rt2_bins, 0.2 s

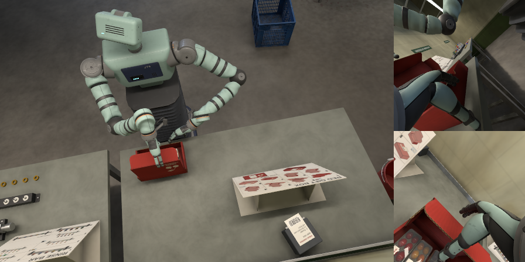R 541 31 1044, -2 0 -100, 100 1 -2, 81, tips 13 -10 103, 18 89 104, 3 89 105. L 380 101 839, 13 -37 -92, -32 86 -39, 81, tips 13 10 103, 18 -89 104, 4 -90 106. Base. Camera 974 226 2096, -44 -1 -90, 16 98 -9

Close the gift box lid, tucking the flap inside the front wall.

0 123 128 113 128 131 126 1 128 128 128 128 128 128 128 128 128 129 127 127 128 128 128 0 128 128 128 128 128 128 128 128 128 128 128 128
